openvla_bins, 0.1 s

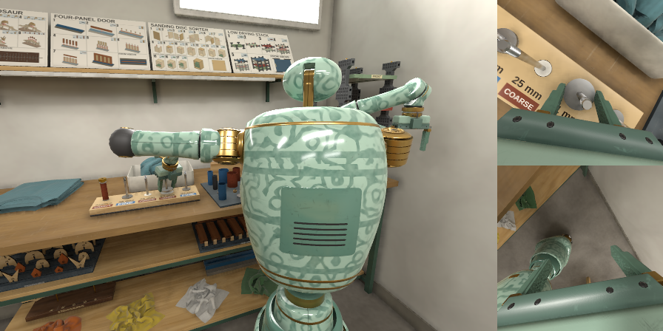R 612 -70 929, 1 97 26, 100 1 -7, 110. L -387 102 1132, -29 80 53, 71 -19 68, 54. Base. Camera 445, -1 -97 -26

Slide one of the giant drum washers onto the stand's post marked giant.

128 128 128 128 128 128 255 128 130 128 128 128 128 99 128 128 128
